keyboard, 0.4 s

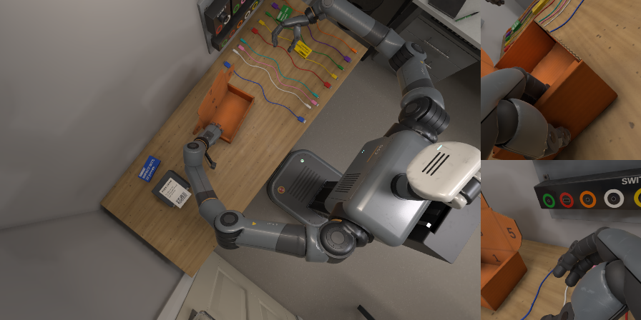R 177 1097 560, -29 62 -73, -93 0 37, 45, tips 16 16 123, 26 78 124, 6 78 124, -15 78 121. L -111 1215 201, -6 99 10, -57 5 -82, 3, tips 16 -48 122, 25 -68 124, 6 -67 124, -14 -65 122. Base. Camera 2068, 0 100 8, 100 0 0

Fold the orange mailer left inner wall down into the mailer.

L> a15 w19 x3 ring 0 -2 0
